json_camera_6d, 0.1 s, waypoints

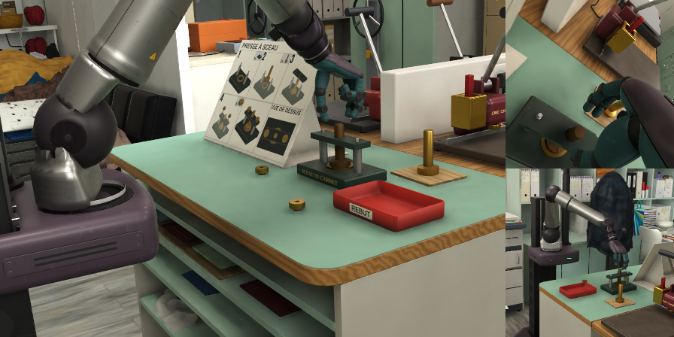R 175 -113 1275, 6 96 27, 87 -18 46, 49, tips 15 15 124, 24 79 125, 6 79 125, -10 40 66, -22 39 59. Camera 382, -7 -96 -27
{"arm": {"position": [0.175, -0.113, 1.275], "rotation": [-0.488, -0.205, 0.848, 0.871, -0.182, 0.457], "gripper": 0.049, "thumb": [0.015, 0.015, 0.124], "index": [0.024, 0.079, 0.125], "middle": [0.006, 0.079, 0.125], "ring": [-0.010, 0.040, 0.066], "little": [-0.022, 0.039, 0.059]}}

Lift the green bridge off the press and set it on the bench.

{"arm": {"position": [0.178, -0.075, 1.285], "rotation": [-0.493, -0.197, 0.847, 0.867, -0.187, 0.461], "gripper": 0.050, "thumb": [0.015, 0.015, 0.124], "index": [0.023, 0.079, 0.125], "middle": [0.006, 0.079, 0.125], "ring": [-0.010, 0.040, 0.065], "little": [-0.022, 0.039, 0.059]}}
